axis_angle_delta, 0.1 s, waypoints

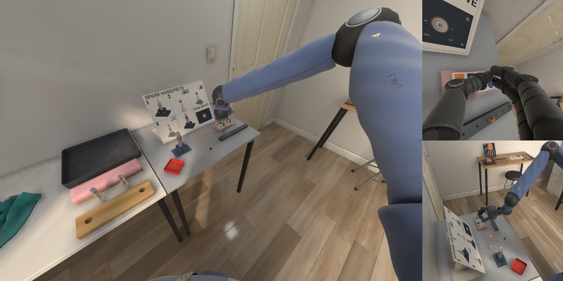R 981 -14 97, 82 -8 -57, 33 -74 58, 0, tips 0 -9 176, 15 4 175, -15 11 178. Base. Camera 142 4 598, 75 7 -66, 9 -100 0

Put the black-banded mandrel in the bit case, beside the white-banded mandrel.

position: 0.2 2.6 -1.6; rotation: 0.00 0.00 1.00 4.9; gripper: 0.1; thumb: 0.0 0.9 -0.4; index: 0.0 -0.2 -0.1; middle: 0.0 -1.2 -0.5
base: 0.0 0.0 0.0
